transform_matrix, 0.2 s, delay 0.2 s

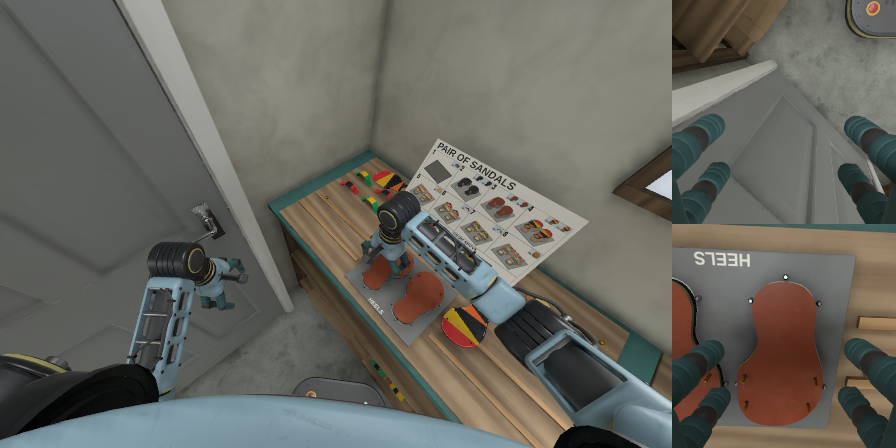R 460 -86 962, 1 -1 -100, 66 75 0, 76, tips 18 -46 131, 19 47 131, -19 46 131, -19 -46 131. L 342 314 962, 18 0 -98, -98 0 -18, 76, tips 18 47 131, 19 -46 131, -19 -46 131, -19 47 131. Base. Head 6 53. Camera 127 9 1566, 60 7 -80, 11 -99 0
right matrix: -0.747 0.665 0.006 0.460 0.665 0.747 -0.007 -0.086 -0.010 -0.001 -1.000 0.962; gripper: 0.076; thumb: 0.018 -0.046 0.131; index: 0.019 0.047 0.131; middle: -0.019 0.046 0.131; ring: -0.019 -0.046 0.131
left matrix: -0.005 -0.984 0.180 0.342 -1.000 0.004 -0.005 0.314 0.004 -0.180 -0.984 0.962; gripper: 0.076; thumb: 0.018 0.047 0.131; index: 0.019 -0.046 0.131; middle: -0.019 -0.046 0.131; ring: -0.019 0.047 0.131
base: 0.000 0.000 0.000
head: 0.111 0.926

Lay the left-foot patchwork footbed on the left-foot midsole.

right matrix: -0.686 0.728 0.003 0.457 0.728 0.686 -0.006 -0.093 -0.006 -0.002 -1.000 0.965; gripper: 0.086; thumb: 0.018 -0.051 0.131; index: 0.019 0.052 0.131; middle: -0.019 0.051 0.131; ring: -0.019 -0.051 0.131
left matrix: -0.005 -0.984 0.180 0.342 -1.000 0.005 -0.004 0.314 0.003 -0.180 -0.984 0.962; thumb: 0.018 0.046 0.131; ring: -0.019 0.046 0.131
base: 0.000 0.000 0.001
